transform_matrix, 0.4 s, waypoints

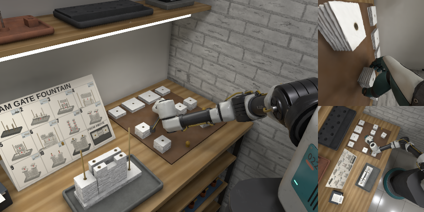R 230 -735 839, -53 -45 -72, 65 -76 0, 66, tips 15 6 124, 21 87 126, 4 88 125, -12 89 122, -28 90 109. Base. Camera 379 262 1575, -9 -82 -56, -100 7 6
matrix: 0.545 0.652 -0.527 0.230 0.471 -0.758 -0.451 -0.735 -0.694 -0.002 -0.720 0.839; gripper: 0.066; thumb: 0.015 0.006 0.124; index: 0.021 0.087 0.126; middle: 0.004 0.088 0.125; ring: -0.012 0.089 0.122; little: -0.028 0.090 0.109
base: 0.000 0.000 0.000

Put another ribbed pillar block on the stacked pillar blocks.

matrix: 0.540 0.660 -0.522 0.230 0.475 -0.751 -0.457 -0.735 -0.694 -0.001 -0.720 0.831; gripper: 0.067; thumb: 0.015 0.005 0.124; middle: 0.004 0.087 0.125; ring: -0.012 0.088 0.122; little: -0.028 0.091 0.109
